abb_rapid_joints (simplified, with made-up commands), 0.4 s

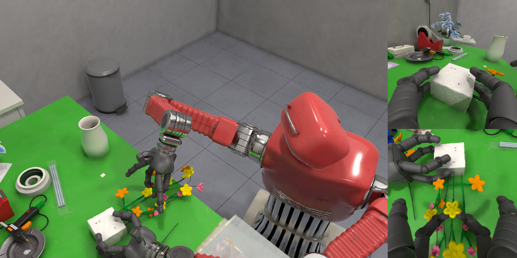R joints -19 89 84 138 -90 99 -25, 468 -404 67, 54 -12 -84, -31 -95 -7, 126, tips 18 -93 137, 18 89 139, -18 15 147, -18 -15 147. L joints 113 -18 -87 50 -30 22 -150, 620 -420 51, 4 -99 -14, -99 -5 9, 58, tips 18 41 147, 18 -33 147, -18 -50 147, -18 52 147. Torso joints 84. Camera 885 29 884, -61 -39 -69, -54 84 0
T_ROB_R: MoveAbsJ [-18.9,89.3,84.1,138.2,-89.8,99.5,-25.3], v10, fine, tool0;
T_ROB_R: g_MoveTo 126.1;
T_ROB_R: Set_thumb [18.4,-93.0,137.2];
T_ROB_R: Set_index [18.4,89.2,138.9];
T_ROB_R: Set_middle [-18.4,14.5,147.2];
T_ROB_R: Set_ring [-18.4,-14.5,147.2];
T_ROB_L: MoveAbsJ [113.4,-17.9,-87.2,50.2,-30.2,21.8,-150.2], v10, fine, tool0;
T_ROB_L: g_MoveTo 57.5;
T_ROB_L: Set_thumb [18.4,41.0,147.4];
T_ROB_L: Set_index [18.4,-32.6,146.7];
T_ROB_L: Set_middle [-18.4,-50.4,147.1];
T_ROB_L: Set_ring [-18.4,51.6,147.3];
Set_torso [84.4];

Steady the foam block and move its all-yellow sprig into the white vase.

T_ROB_R: MoveAbsJ [-20.5,89.3,81.9,137.3,-92.7,96.8,-26.1], v50, fine, tool0;
T_ROB_R: Set_thumb [18.4,-93.1,136.4];
T_ROB_R: Set_index [18.4,89.5,138.7];
T_ROB_R: Set_middle [-18.4,14.2,147.0];
T_ROB_R: Set_ring [-18.4,-14.2,147.0];
T_ROB_L: g_MoveTo 87.6;
T_ROB_L: Set_thumb [18.4,52.4,147.0];
T_ROB_L: Set_index [18.4,-52.0,146.5];
T_ROB_L: Set_middle [-18.4,-52.5,146.8];
T_ROB_L: Set_ring [-18.4,51.7,146.9];
